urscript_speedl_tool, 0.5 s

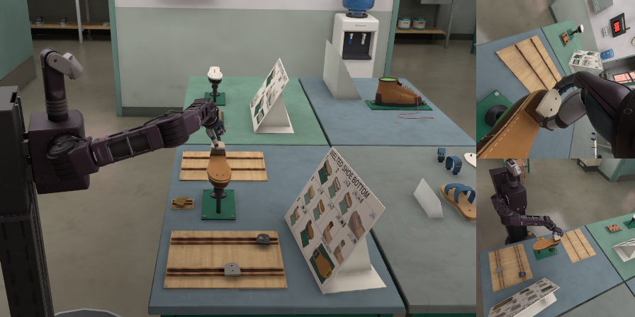R -59 774 1828, 34 94 0, -4 1 100, 55, tips 13 5 104, 20 72 106, 5 72 106, -8 34 48, -18 34 44. Base. Camera 970, 1 41 91, 100 -2 0

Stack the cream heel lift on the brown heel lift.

speedl(in_tool([0.010, -0.001, 0.027, 0.00, -0.01, 0.00]), a=5)
rq_move(127)
set_thumb([0.000, 0.000, 0.000])
set_index([0.000, 0.000, 0.000])
set_middle([0.000, 0.000, 0.000])
set_ring([0.000, 0.000, 0.000])
set_little([0.000, 0.000, 0.000])
set_base([0.000, 0.000, 0.000])
